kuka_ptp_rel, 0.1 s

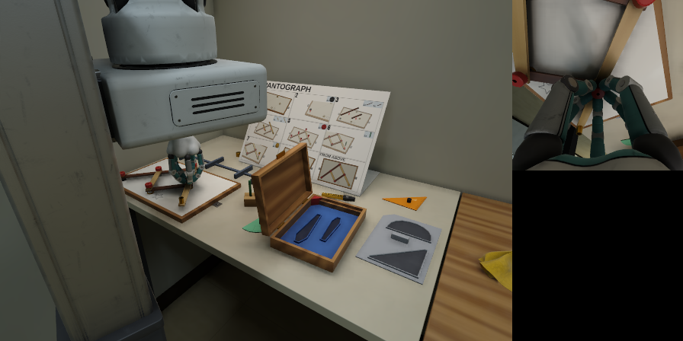R joints -71 59 112 1 9 134, 199 404 834, 0 0 -100, 44 -90 0, 17, tips 0 -17 146, 17 -5 146, 10 14 146, -9 13 146, -15 -5 146. Torso joints 863. Base. Camera -77 -447 1266, 48 76 -43, 84 -54 -2

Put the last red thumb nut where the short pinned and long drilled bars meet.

PTP_REL {A1 0.03, A2 0.04, A3 -0.11, A4 0.31, A5 0.15, A6 10.94}
GRIP(16.5)
SET_thumb({thumb_x 0.0, thumb_y -4.0, thumb_z 1.0})
SET_index({index_x 3.0, index_y -1.0, index_z 0.0})
SET_middle({middle_x 3.0, middle_y 2.0, middle_z 1.0})
SET_ring({ring_x -2.1, ring_y 3.9, ring_z 1.0})
SET_little({little_x -3.0, little_y -0.1, little_z 1.9})
